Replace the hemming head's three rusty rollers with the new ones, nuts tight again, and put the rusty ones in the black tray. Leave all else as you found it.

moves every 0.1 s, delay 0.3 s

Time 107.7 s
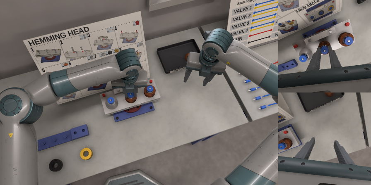C568 R561695344500600500598500479070e625639289 L493703332500600500599500516026e416637295

L499498498500436499500
L499498498500437499500
L499498498500440500500e504489497
L500498498500458500500
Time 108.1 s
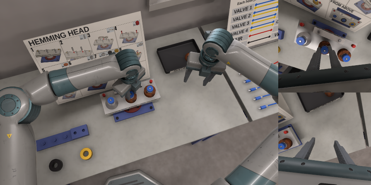C568 R561695344500600500598500479070e625639289 L493703332500600500558500581026e416634295

L500498498500479500500
hold
hold
hold
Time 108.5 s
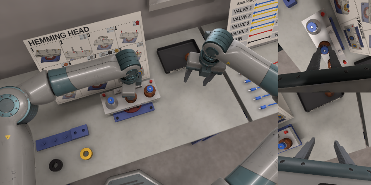C568 R561694344500600500598500479070e625639289 L493703332500600500498500600026e417630293

L499498498500508500514
L499498498500518500512
L499498498500535500500
L499500499500549500500
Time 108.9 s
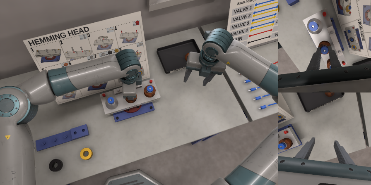C568 R561694344500600500598500479070e625639289 L493703332500600500496500600026e417629293

L499500499500558500500e501513504
L499500499500561500500
L499499499501562500500
L499500498500563500500e501512503
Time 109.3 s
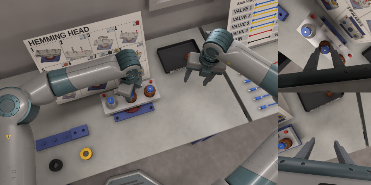C568 R561694344500600500598500479070e625639289 L493703332500600500540500592038e416632294

L500499498500563500500
L499499499500562500500
L500499499500562500500e502510502
L499499499501562500500
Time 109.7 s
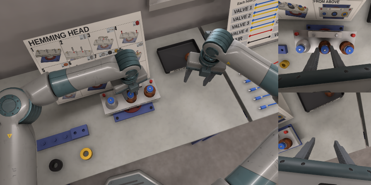C568 R561694344500600500598500479070e625639289 L493703332500600500593500538038e416636295

L499499499501563500500
L499499498501562500500
L500500498500562500500e503508502
L499500499500562500500
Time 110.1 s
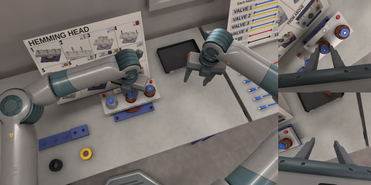C568 R561695344500600500598500479070e625640289 L493703332500600500593500462038e416639296

L500499499500563500500
L499499499501563500500
L499499498501562500500e501506501
L499499499501562500500
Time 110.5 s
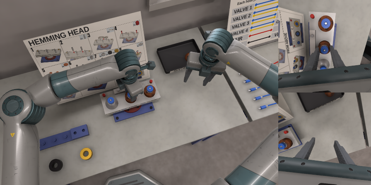C568 R561694344500600500598500479070e625639289 L493703332501600500540499408038e415642296

L499499499501562500500
L500499499500562500500
L499500498500562500500e502506501
L499499498500562500500
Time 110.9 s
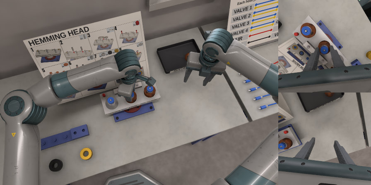C568 R561694344500600500598500479070e625639289 L493703332501600500465500406038e415644297

L499499499501563500500
L499499499501563500500e503503501
L500499499501562500500
L499499498500559500500
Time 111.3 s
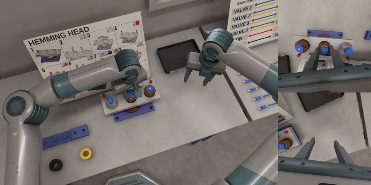C568 R561695344500600500598500479070e625639289 L493703332500600500409500458038e416647297

L499499498500546500500
L499499499500527500485
L499499499500493500500
L500499499500462500500e502499500
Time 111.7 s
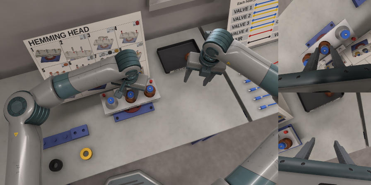C568 R561694344500600500598500479070e625639289 L493703332500600500405500531038e416648297

L500499499500442500494
L499499499500435500500e500494499
L499499499500434500500
L499499499500434500500
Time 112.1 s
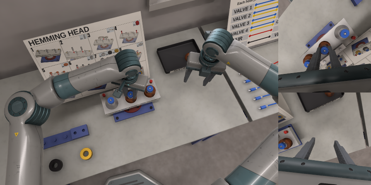C568 R561694344500600500598500479070e625639289 L493703332500600500402500518027e416648297

L499499499500434500500
L499499499500434500500e500495499
L498499499500434500500
L498499499500434500500
